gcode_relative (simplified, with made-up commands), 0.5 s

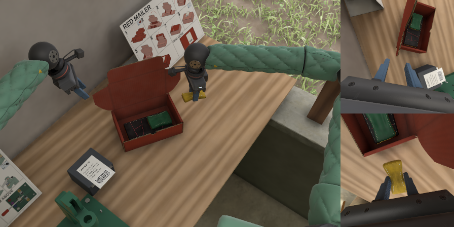R 768 -237 127, 1 0 -100, 99 -14 1, 33. L 867 153 227, -5 -38 -92, -100 4 4, 40. Base. Camera 41 175 1149, 54 -23 -81, -40 -92 0

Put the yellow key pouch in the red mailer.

T1 G91 G1 X3.8 Y132.9 Z-0.1 A-0.1 B0.0 C3.8 S32.5
T2 G91 G1 X0.2 Y1.2 Z-0.3
M100 (base) 0.0 0.0 -0.1
